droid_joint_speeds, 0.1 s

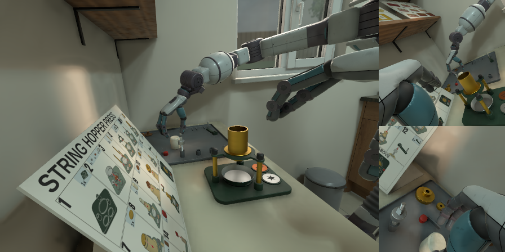R joints 100 56 -100 90 72 -39 23, 805 -309 88, 0 0 -100, 94 35 0, 52, tips 21 22 153, 34 94 155, 9 94 155. L joints -19 110 15 133 44 2 40, 536 192 234, 26 -36 -90, -51 73 -45, 119, tips 21 14 152, 30 -130 154, 6 -130 154. Torso joints 516. Base. Camera 742 435 344, -1 -95 -30, -100 4 -7

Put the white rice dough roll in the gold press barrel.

[-0.06, 0.03, 0.00, -0.01, -0.03, 0.06, -0.01, 0.56, 0.000, 0.000, 0.000, 0.000, 0.000, 0.000, 0.000, 0.000, 0.000, 0.00, 0.00, 0.01, 0.00, 0.00, -0.01, 0.00, 0.00, 0.000, 0.000, 0.000, 0.000, 0.000, 0.000, 0.000, 0.000, 0.000, 0.000, 0.000, 0.000, 0.00]
